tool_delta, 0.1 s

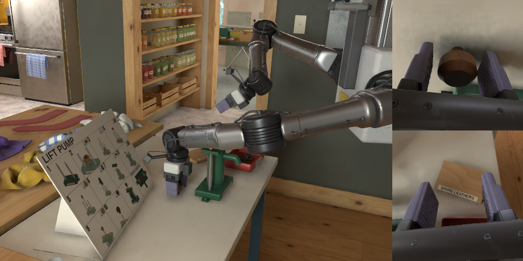R 117 404 1435, -73 62 29, 37 0 93, 57. L -48 602 1126, 0 100 0, 38 0 93, 58. Base. Camera 617, 1 33 94, 100 -3 0

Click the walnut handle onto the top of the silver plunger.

R500500500 L500500500500500500460 B500500500
